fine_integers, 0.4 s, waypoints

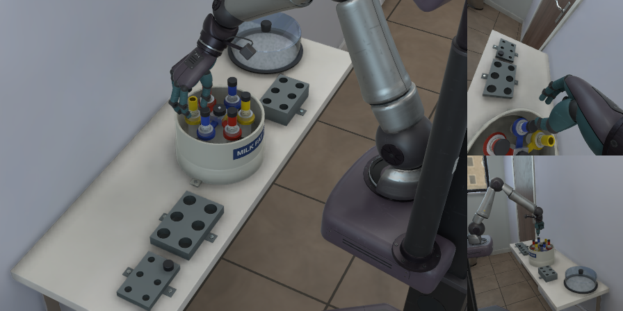R 534 74 220, 0 0 -100, 29 96 0, 33, tips 13 21 126, 24 69 126, 6 69 125, -10 40 66, -21 39 60. Base. Camera -320 1060 1365, 43 -56 -71, -80 -60 0
53447,7382,22018,-4627,-31051,-31,3337,1297,2055,12570,2376,6861,12575,619,6924,12537,-971,3993,6577,-2116,3859,5954,0,0,0

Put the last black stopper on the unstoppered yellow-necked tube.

46233,21722,15485,-1372,-31363,-4,2961,1487,2395,12500,2372,6855,12577,614,6850,12538,-976,3984,6578,-2087,3890,5963,-13,9,0
